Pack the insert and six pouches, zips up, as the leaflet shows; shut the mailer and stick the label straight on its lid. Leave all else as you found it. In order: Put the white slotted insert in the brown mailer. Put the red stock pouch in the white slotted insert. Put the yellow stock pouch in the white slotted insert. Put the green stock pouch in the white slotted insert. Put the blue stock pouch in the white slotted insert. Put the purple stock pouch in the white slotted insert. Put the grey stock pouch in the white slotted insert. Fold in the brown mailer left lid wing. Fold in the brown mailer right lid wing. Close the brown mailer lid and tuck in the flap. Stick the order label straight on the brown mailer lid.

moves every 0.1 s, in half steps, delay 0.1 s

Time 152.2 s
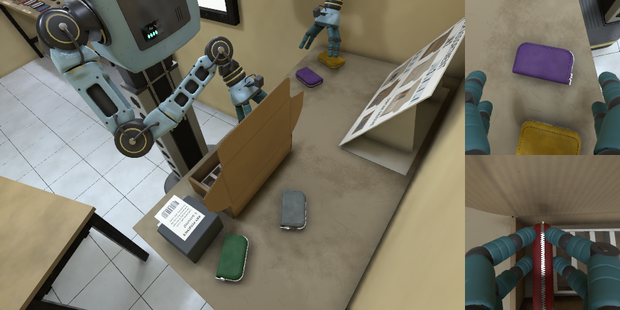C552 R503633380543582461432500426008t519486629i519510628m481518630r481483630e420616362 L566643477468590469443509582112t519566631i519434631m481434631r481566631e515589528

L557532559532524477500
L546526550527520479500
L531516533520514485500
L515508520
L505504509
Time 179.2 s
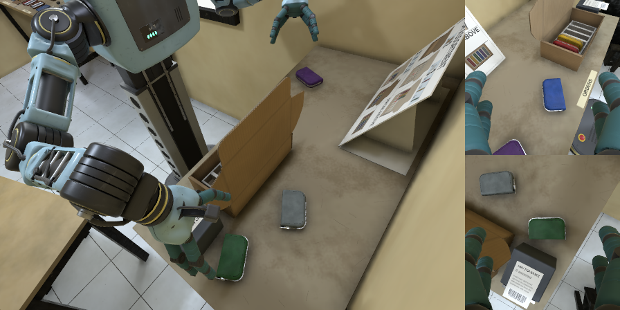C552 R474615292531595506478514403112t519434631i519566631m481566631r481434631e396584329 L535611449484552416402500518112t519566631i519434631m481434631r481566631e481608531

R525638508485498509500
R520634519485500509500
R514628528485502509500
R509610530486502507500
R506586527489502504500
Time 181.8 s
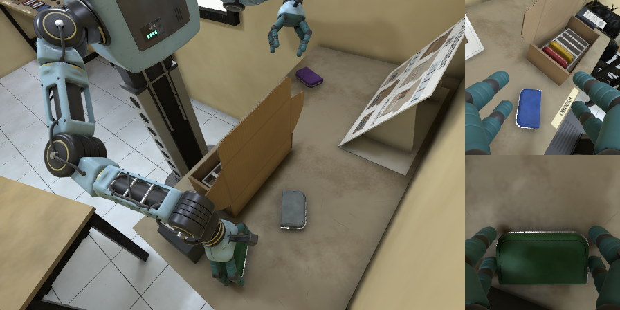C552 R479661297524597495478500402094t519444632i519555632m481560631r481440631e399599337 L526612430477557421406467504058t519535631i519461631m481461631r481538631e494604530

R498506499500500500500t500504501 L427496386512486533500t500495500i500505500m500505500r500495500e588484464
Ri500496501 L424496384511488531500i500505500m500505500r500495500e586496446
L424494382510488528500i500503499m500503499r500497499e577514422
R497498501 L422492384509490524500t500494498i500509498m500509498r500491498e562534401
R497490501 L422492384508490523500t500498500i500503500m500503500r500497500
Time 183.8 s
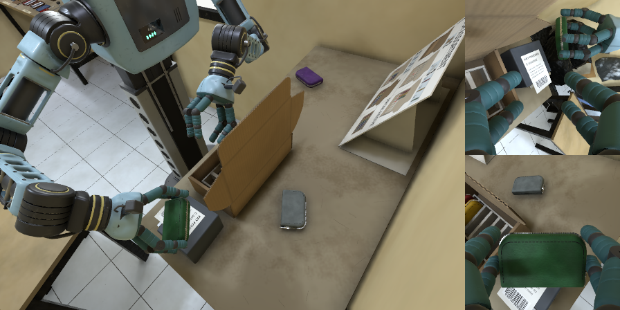C552 R452619310572567518502523403083t519448633i519548634m481555632r481444632e353590348 L469608350465558427433430476043t519530631i519470631m481470631r481530631e502616455

R486486640483472469500
R503490641482470471500
R518494641481470472500
R528496627483472478500
R531496611486476483500
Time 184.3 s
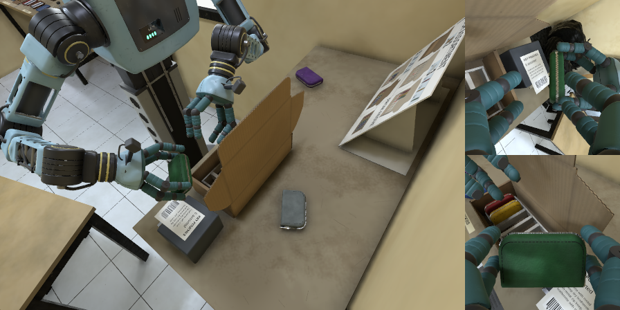C552 R453617338580555524524507403083t519448633i519548634m481555632r481445633e346601366 L469608350465558427433430476043t519530631i519470631m481470631r481530631e502616455

R526496581490482487500
R517498551493488491500
R509498525
R503498512499496497500
hold
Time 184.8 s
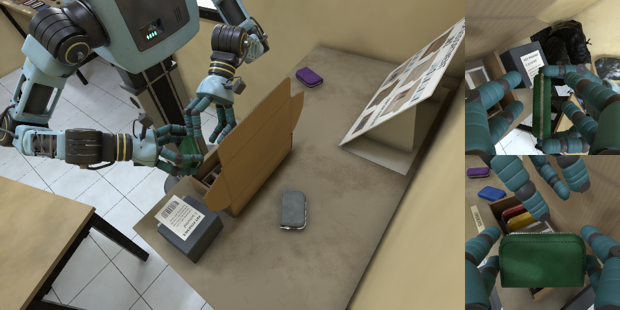C552 R457617348581552528533500405083t519448633i519548634m481555632r481445633e346602369 L469608350465558427433430476043t519530631i519470631m481470631r481530631e502616454

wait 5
R500500504 L500498504
L502498505
hold
R501498503
hold
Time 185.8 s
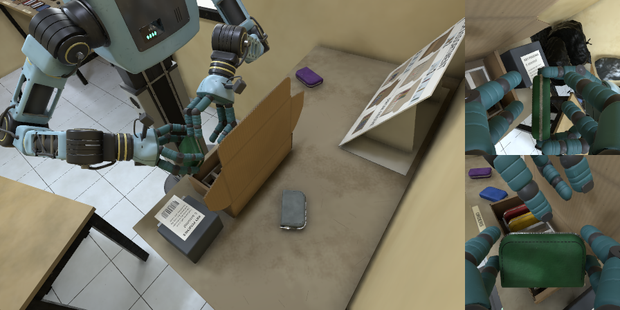C552 R457617349581551529533500406083t519448633i519548634m481555632r481445633e346603369 L470608350465558427433430476043t519530631i519470631m481470631r481530631e502616455

hold
hold
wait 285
L493506501
L487512499
L478522495501500503500
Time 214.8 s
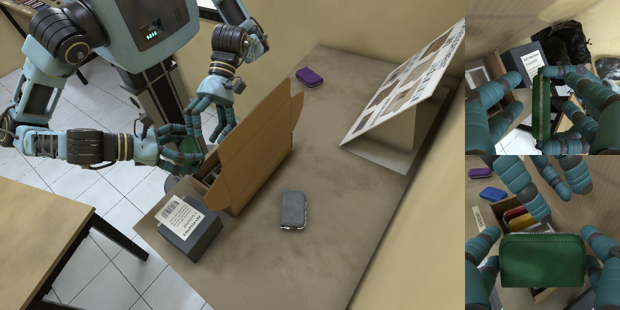C552 R457617349581551529533500406083t519448633i519548634m481555632r481445633e346602369 L469609350465558427433430476043t519530631i519470631m481470631r481530631e502616455

L473530493t500494500i500506500m500506500r500494500
L471532492t500488500i500512500m500512500r500488500
L475526493t500488500i500512500m500512500r500488500
L482516497t500494500i500506500m500506500r500494500
L489510500t500497499i500506498m500506498r500494498
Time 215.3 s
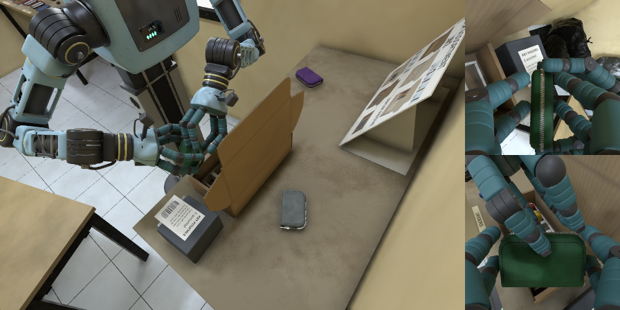C552 R457617349581551529533500406083t519448633i519548634m481555632r481445633e346602369 L464615348464558427434429476020t519518631i519481631m481480632r481520631e498617455

Lt500496498i500508496m500510496r500491496
Li500508497
Lt500498499
Lr500492498
Rt500496500i500504500m500498501r500503501
Rt500490499i500512499m500505500r500496500
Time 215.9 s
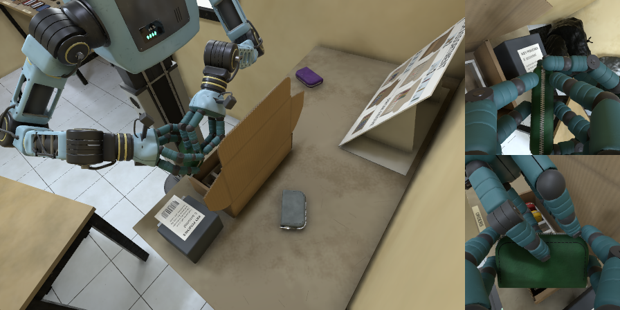C552 R457617349581551529533500406085t519447633i519549634m481556632r481442632e346602369 L463616348464558427434429476010t519514629i519488629m481482630r481518630e498618455

Rt500487498i500517497m500510499r500492499
Rt500490498m500509498r500493499
Rm500506499r500495499
Rr500498500 Li500501500
Rm500501500
R498498504i500501500
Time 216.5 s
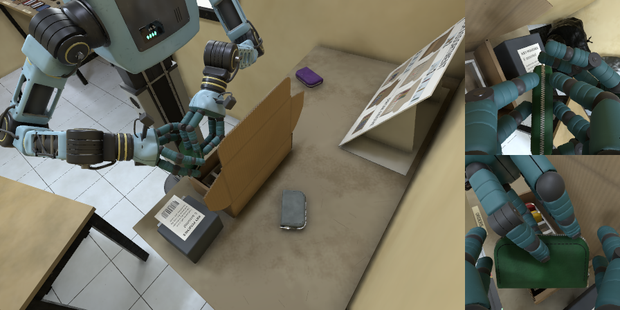C552 R457617349581551529533500406112t519434631i519565631m481567631r481433631e346602369 L463616348464558427434429476009t519514629i519489629m481482630r481518630e498618455

R495496502
R489492500 L501498503
R476484494 L503500503501500498500
R464476489 L506502507502498496500
R454470487 L512506512507492490500
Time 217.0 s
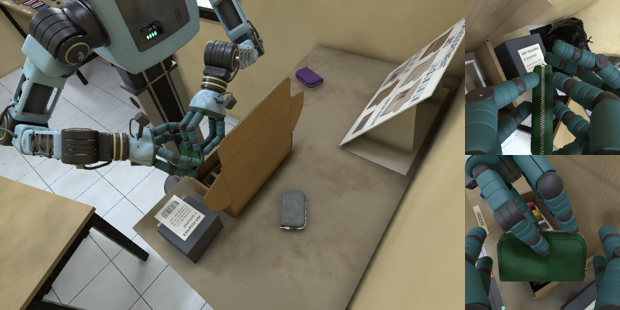C552 R454615348581551528533500406112t519434631i519566631m481567631r481434631e345602371 L463616348465559427433430475009t519514629i519489629m481482630r481518630e498618455

R454468487 L522512520512488483500
R465476491 L532518527517482475500e516490498
R478486495 L539524532520478469500
L542528533523476466500
L544530534524474465500
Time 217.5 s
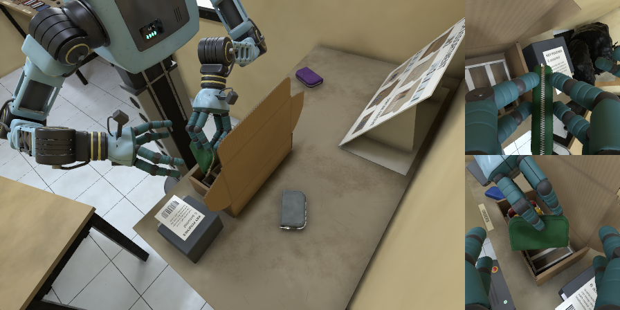C552 R447611345581551529533500406112t519434631i519566631m481567631r481434631e343602374 L470621353485571431426446460009t519514629i519489629m481482630r481518630e500616455

R499498502 L544528534524474465500
L543530536525474463500
L545530537525474463500
L546530535525474463500e486498483
L544530534526474465500e483500484
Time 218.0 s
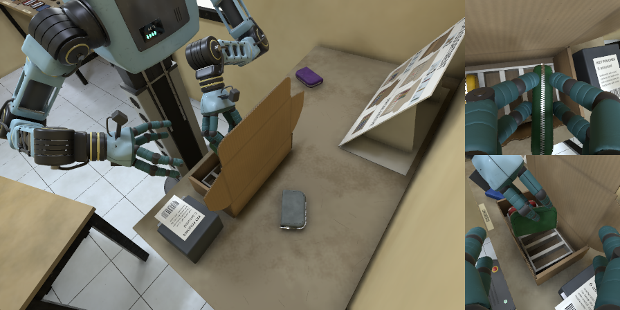C552 R447611345581551529533500406112t519434631i519566631m481567631r481434631e343602374 L479627359514581443425471441009t519514629i519489629m481482630r481518630e501615453

L542530533525474467500e474504484
L536526528522478470500e470508489
L529520523517482475500e466512492
L517512516512488483500e468512497
L509506510e475510498
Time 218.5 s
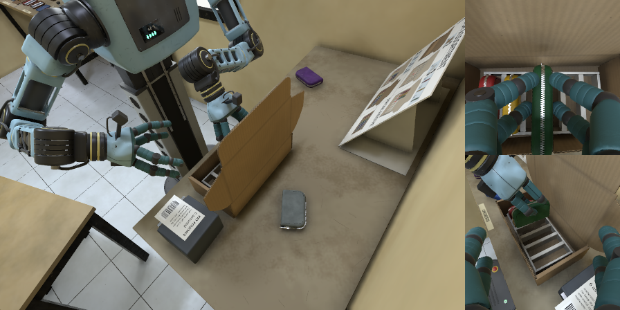C552 R447611345581551529533500406112t519434631i519566631m481567631r481434631e343602374 L488632365539582459432497427009t519514629i519489629m481482630r481518630e497616451

hold
hold
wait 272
L500500504
L502504505
L504510506
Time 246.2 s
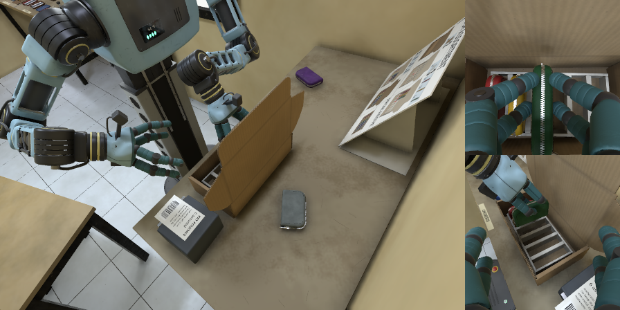C552 R447611345581551529533500406112t519434631i519566631m481567631r481434631e343602374 L489633365542582462433500426009t519514629i519489629m481482630r481518630e494618451

L507522505
L508536506
L507546505
L505552504
L503550503
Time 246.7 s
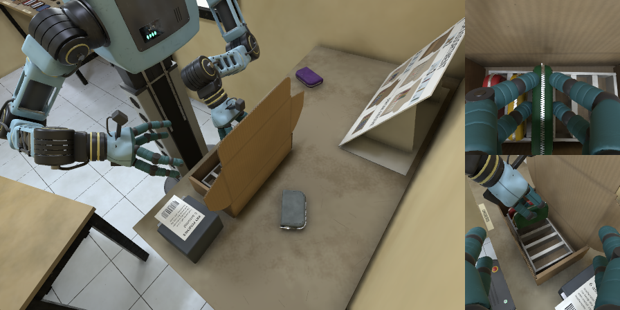C552 R447611345581551529533500406112t519434631i519566631m481567631r481434631e343602374 L490639366542582462433500426009t519514629i519489629m481482630r481518630e493619455

L500546504500502500500
L498536504
L498528504m500507498
L499518502t500502501i500498501m500505499r500496499
L501510503t500505502i500493502m500499501r500501500
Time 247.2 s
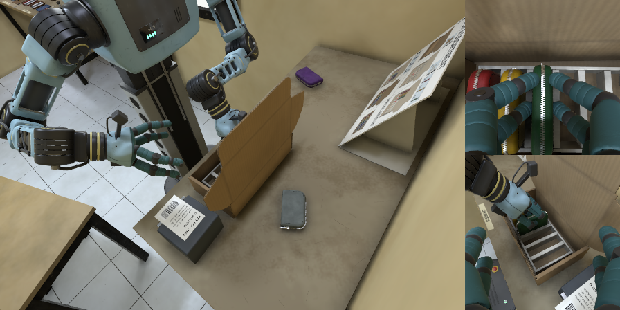C552 R447611345581551529533500406112t519434631i519566631m481567631r481434631e343602374 L490648366542582462433500426009t519514629i519489629m481482630r481518630e493621457

L501504503t500507502i500490502m500496501r500504500
L501500503i500491502m500495501
L501490503r500503501e508496497
L501478503m500496500r500501500
L500454504498500499500t500501500i500499500m500497500
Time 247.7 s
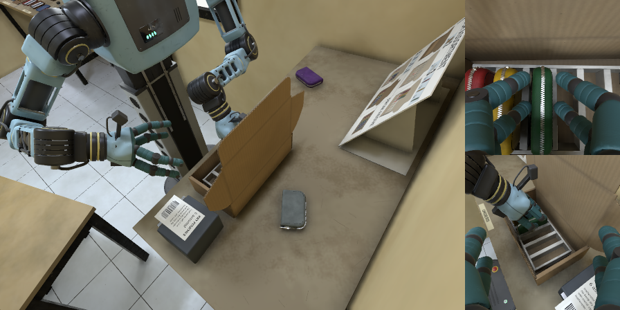C552 R447611345581551529533500406112t519434631i519566631m481567631r481434631e343602374 L491648366542582462433500426026t519521631i519479631m481479631r481522631e493620457

L501436507t500506500i500494500m500494500r500505500
L505428513498498499500t500518500i500482500m500484500r500517500
L513432521498496499500t500528500i500472500m500473500r500528500
L521448533498492499500t500534500i500465500m500465500r500536500
L527464542498490499500t500525500i500471499m500471500r500529500e495510522
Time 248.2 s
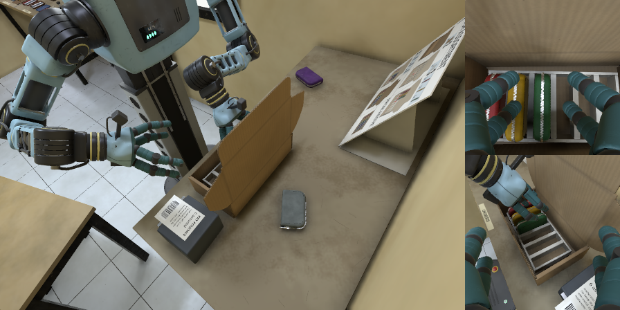C552 R447611345581551529533500406112t519434631i519566631m481567631r481434631e343602374 L492636368543582461433499425070t519545632i519458632m481458632r481542632e495619456

L532480551498488499500t500516499m500482499r500519499e483518534
L534488554499488497500r500508499e478522541
L535494556499488497500e485520544
L535496556499488497500i500498500e485518546
L534498558499488497500e481518549
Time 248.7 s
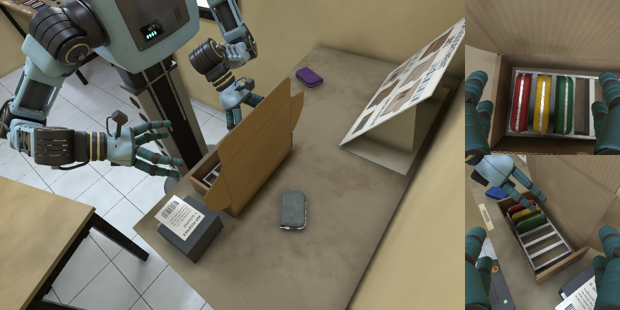C552 R447611345581551529533500406112t519434631i519566631m481567631r481434631e343602374 L499632378546581463439498421112t519566631i519435631m481435631r481566631e492623464

L534502558499488497500e483516549
L534504558499488497500e481516549
L534506558499488497500e477514549
L532508557498488499500
L530510557498486499500
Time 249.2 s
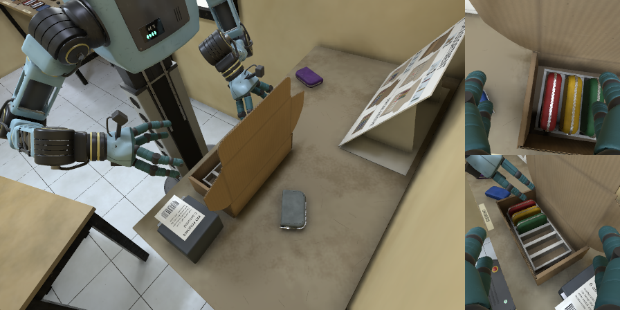C552 R447611345581551529533500406112t519434631i519566631m481567631r481434631e343602374 L506632390549580466446498416112t519566631i519434631m481434631r481566631e488627475

L530512557501486498500
L530514557501486498500
L529516558501486498500e487504551
L527518558500486500500e473504552
L526520557500486500500e472502549
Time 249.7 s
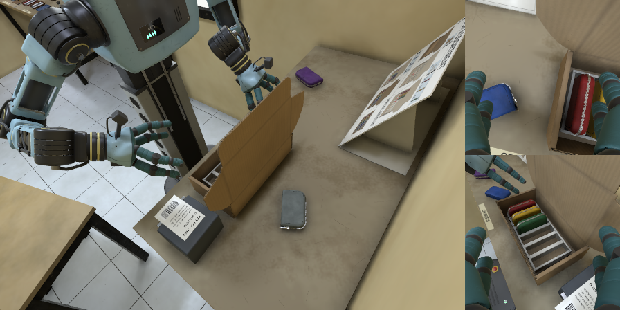C552 R447611345581551529533500406112t519434631i519566631m481567631r481434631e343602374 L513635401553580471454498411112t519566631i519434631m481434631r481566631e486627486

L526520557500484500500
L526524557501482498500
L524524556500482500500
L522526555502482501500e476496540
L519526552502480501500e462498532
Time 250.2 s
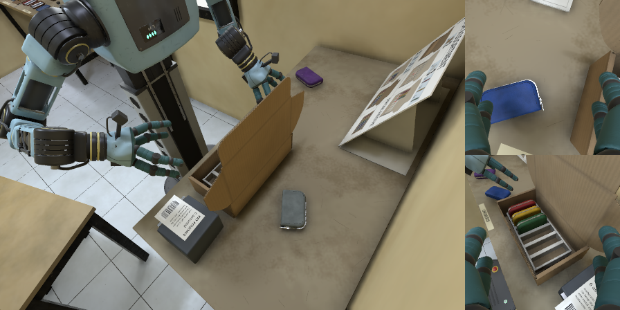C552 R447611345581551529533500406112t519434631i519566631m481567631r481434631e343602374 L518640413555580477465497406112t519566631i519434631m481434631r481566631e482627496

L516528548503478499500e460500522
L510526542503478499500e455500513
L505524535504478500500e455500504
L502522527504480502500e457502494
L498518519502482501500e461502490
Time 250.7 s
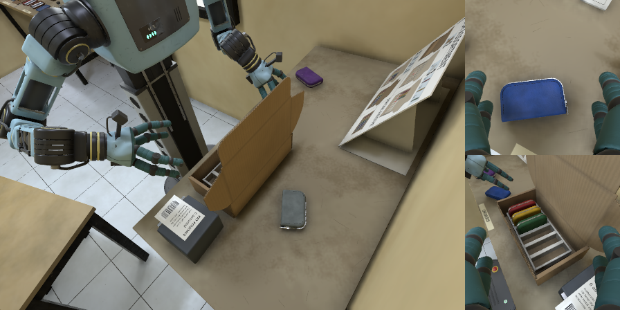C552 R447610345581551529533500406112t519434631i519566631m481567631r481434631e343601374 L521645422558580487479499402112t519566631i519434631m481434631r481566631e473627499

L499512513502486501500e466502488
L499506508e476502490
Le487500494
hold
hold
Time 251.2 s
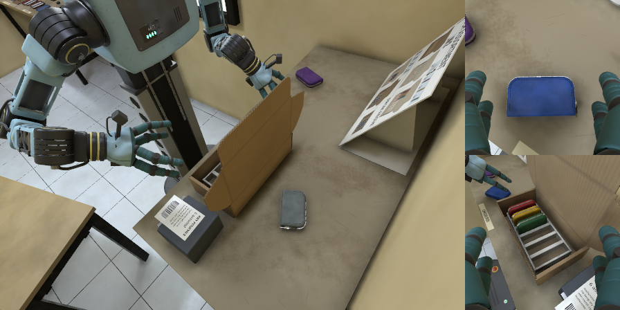C552 R447611345581551529533500406112t519434631i519566631m481567631r481434631e343602374 L521648424558581492487500401112t519566631i519434631m481434631r481566631e468627498

hold
hold
L500500500
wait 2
R506498507501502503500t500512500i500488500m500488500r500512500 L504510502500498500500
R514498513505502504500 L507522503
R525498522510504507500t500511500i500489500m500489500r500511500 L514538504
R536496528516506509500t500511499i500490499m500490499r500510499 L518548503500498500500t500494500i500506500m500506500r500494500
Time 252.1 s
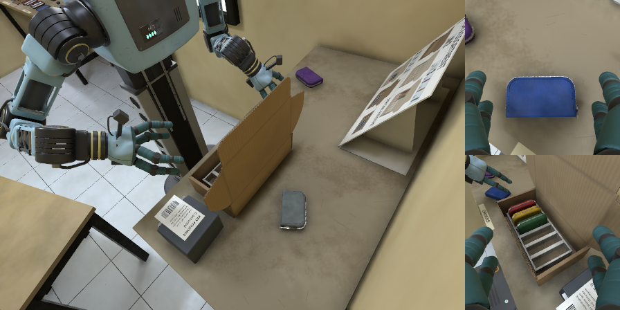C552 R448610346581552528532501405098t519444631i519558632m481558632r481442632e344601373 L521649424558581493487500401112t519566631i519434631m481434631r481566631e468627498

R544496534520510513500t500512500i500489500m500489500r500510500e507480453 L518552503t500488500i500512500m500512500r500488500
R550496537522510514500t500512500i500489500m500489500r500510500e511476444 L514548502500498500500t500489500
R551496539522510514500t500513500i500488500m500488500r500511500 L510538502t500498501i500503501m500503501r500497501
R552496540522510514500t500512500i500489500m500489500r500511500 L506528502t500498501i500506502m500509503r500491503
R552494542522510514500t500505500i500489500m500489500r500511500 Lt500498501i500506502m500511503r500489503
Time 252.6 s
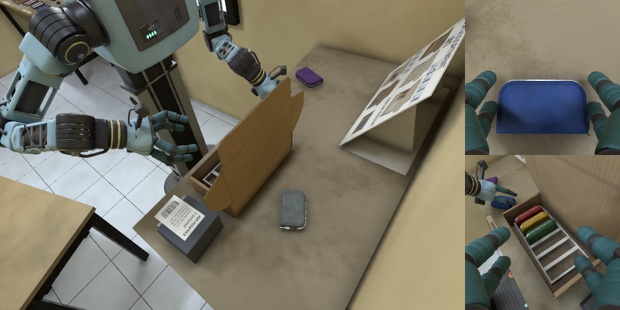C552 R458610353577555532525519405061t519464631i519540631m481541631r481458632e347596361 L525659424559581494489500401097t519556632i519444632m481440631r481560631e468627499

R552494542522510514500t500504500i500495500m500495500r500510500 Lt500497501
R552496540522510514500i500495500m500495500r500505500 Li500504501
R552496540522510514500t500501500i500498500m500498500 Lt500499500
R552496540522510514500t500505500i500492499m500492499r500506499 L501504503
R551496539522510514500t500501500i500499500m500499500r500501500 L501496503
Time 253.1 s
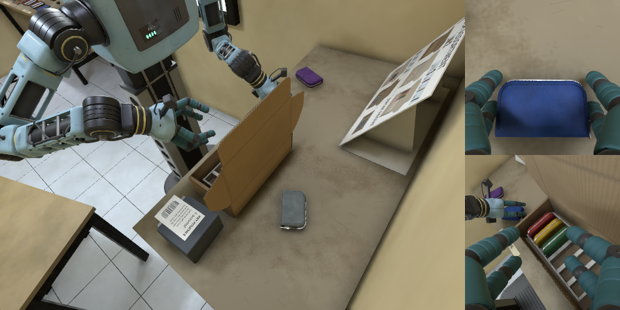C552 R469609361574557535516537408047t519469631i519532631m481532631r481468632e355591347 L525660424558581494489500401086t519553633i519451634m481442631r481558631e468627499

R551496539522512514500t500504499i500494499m500494499r500507499 L497480503e506500502
R552496540522512514500t500499500i500501500m500501500r500499500 L496462500498502499500m500509502r500491502
R552496540523510512500r500499500 L498446495498510499500
R552494542523510512500 L503442488497520501500
R552494542522510514500m500501500 L511446481497532503500
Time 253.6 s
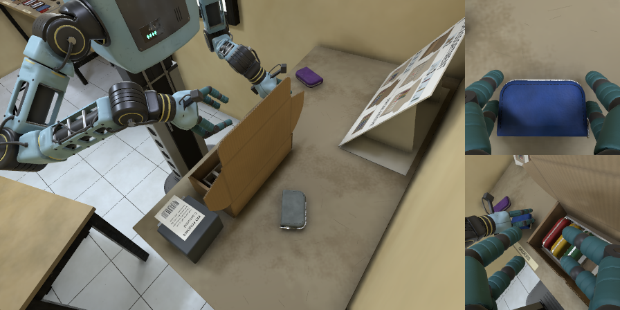C552 R480609369571558539504552415042t519471631i519529631m481529631r481471631e369598343 L524654423558581491486500401086t519553633i519451634m481444632r481557632e470627499

R552494542522510514500 L519454476494540504500
R552496542522510514500 L523458473492546503500e548494516
R550496541522510514500 L524460474488548503500e550492521
R545496537520508513500 L520462474486548503500e547488527
R539496532518508510500 L518464477484548502500e544486530
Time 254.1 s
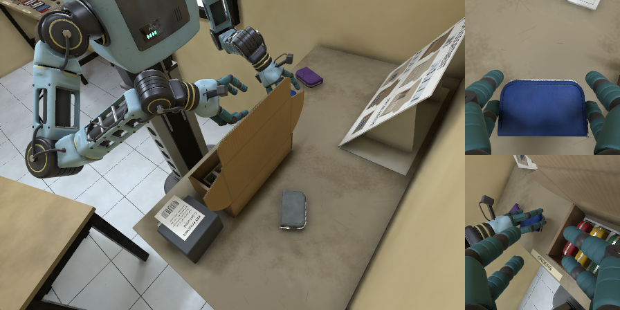C552 R491609377568559544492566425043t519470631i519530631m481530631r481470631e385606343 L528645417550581471457494410086t519553633i519451634m481444632r481556632e478626502

R525496522512506507500 L513464480484546502500e540484534
R515498515 L510466482482546501500
R506498507 L504468485480546500500
L501468487476544500500
L497468488474544500500
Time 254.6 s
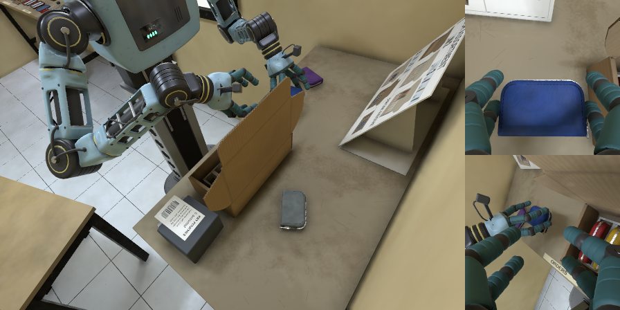C552 R496608380567559546487570430043t519470631i519530631m481530631r481470631e390607344 L530638412537578449432485428086t519553633i519451634m481445632r481556632e485623507

L491468490473542497500
L485470489471542496500
L479470489470540494500
L472472488470538494500
L467472486469538491500
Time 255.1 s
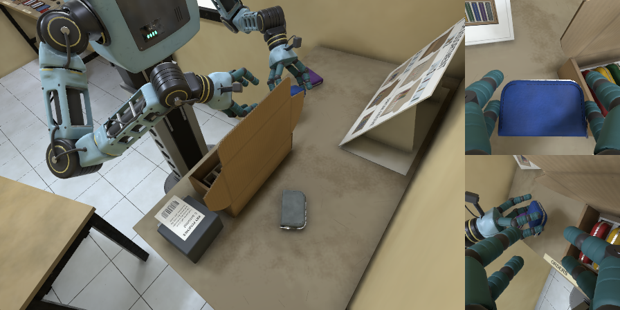C552 R496608380567558546487570430043t519470631i519530631m481530631r481470631e390607344 L527631409517564425412475459086t519553633i519451634m481445632r481555632e489616518

L459474484468536488500
L451474481466534488500
L443474480465534485500
L438472478464532482500
L431472473465530481500
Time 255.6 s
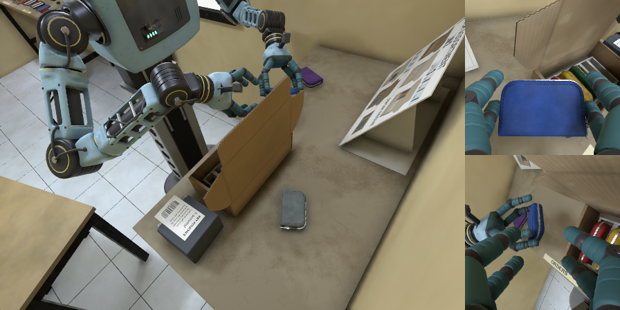C552 R496608380567558546487570430043t519470631i519530631m481530631r481470631e390607344 L518625404500543410403477489086t519553633i519451634m481445632r481555632e489612525

L425472468466528479500
L419474465466526477500
L417474464469526476500
L427478467473522477500
L440482472479516482500
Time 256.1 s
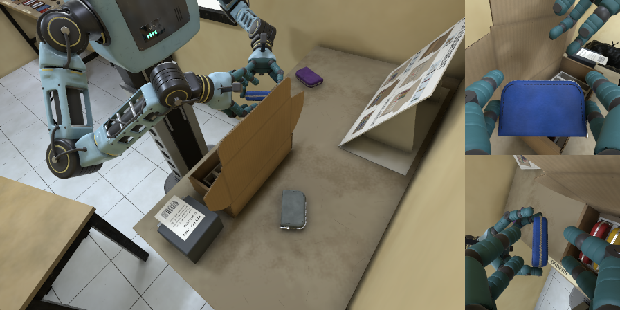C552 R496608380567558546487570430043t519470631i519530631m481530631r481470631e390607344 L502619398487522403401493512086t519553633i519451634m481445632r481555632e489612524

L461488483487510490500
hold
L492496499
hold
hold
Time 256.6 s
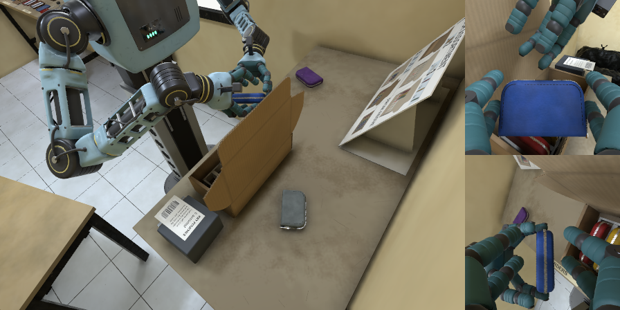C552 R496608380567558546487570430043t519470631i519530631m481530631r481470631e390607344 L495617395482516403402500518086t519553633i519451634m481445632r481555632e489613523

hold
hold
R497500501
L496498500
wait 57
R498506506
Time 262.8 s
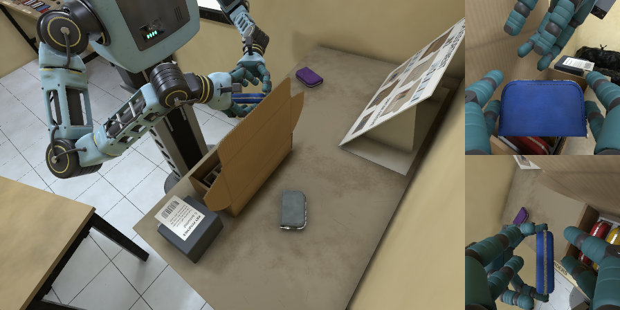C552 R496608380567558546487570430043t519470631i519530631m481530631r481470631e390607344 L495617395482516403402500518086t519553633i519451634m481445632r481555632e489613523

R499514513502500501500
R499524522
R501532529t500506500i500494500m500494500r500506500 L499500502
R502532531t500512500i500488500m500488500r500512500
R502528527t500512500i500488500m500488500r500512500
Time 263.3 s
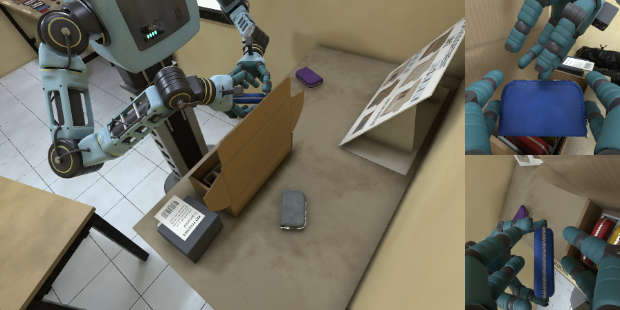C552 R496613384567558547487571431032t519476631i519525631m481525631r481475631e390610347 L495617395482516403402500518086t519553633i519451634m481445632r481555632e489613523

R500518520
R499510513t500503499i500495499m500495499r500506499
Rt500504498i500492497m500491497r500509497
Rm500490496r500509496
L498498499
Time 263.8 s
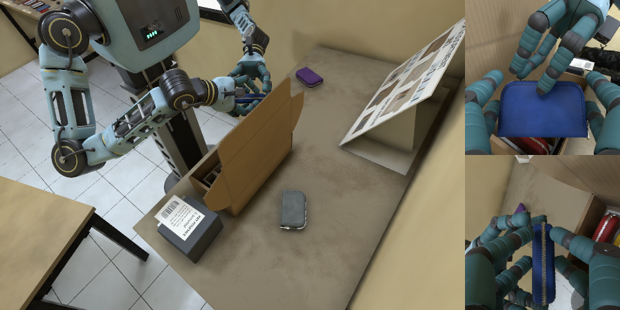C552 R496616387567558547487571431010t519486629i519513629m481520631r481482631e389611348 L495617395482516403402500518086t519553633i519451634m481445632r481556632e489613523

Ri500498499m500491497r500508497
R499500502 Lt500503500i500496499m500502501r500497501
Lt500509499i500488498m500495500r500504500
Lt500512498i500484497m500491499r500508499
Rr500507498 Lm500491499r500508500
Lt500505499r500506499
